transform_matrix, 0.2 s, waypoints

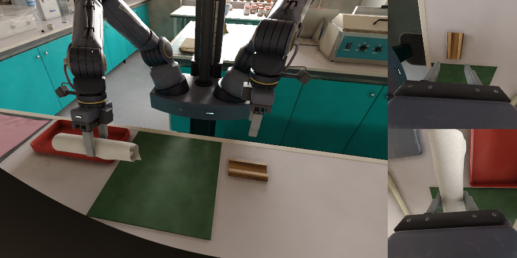R 578 -214 961, 26 0 -96, -96 0 -26, 50. L 471 199 1026, 0 0 -100, 100 -2 0, 61. Base. Camera 959 113 1365, -78 -12 -61, -18 98 3
right matrix: -0.003 -0.965 0.263 0.578 -1.000 0.003 -0.001 -0.214 0.000 -0.263 -0.965 0.961; gripper: 0.050
left matrix: 0.024 1.000 -0.003 0.471 1.000 -0.024 -0.001 0.199 -0.001 -0.003 -1.000 1.026; gripper: 0.061
base: 0.000 0.000 0.000

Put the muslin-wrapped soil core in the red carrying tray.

right matrix: -0.028 -0.966 0.256 0.533 -1.000 0.027 -0.007 -0.311 -0.001 -0.256 -0.967 0.962; gripper: 0.040
left matrix: 0.012 1.000 -0.003 0.471 1.000 -0.012 -0.003 0.200 -0.003 -0.003 -1.000 1.025
base: 0.000 0.000 -0.001
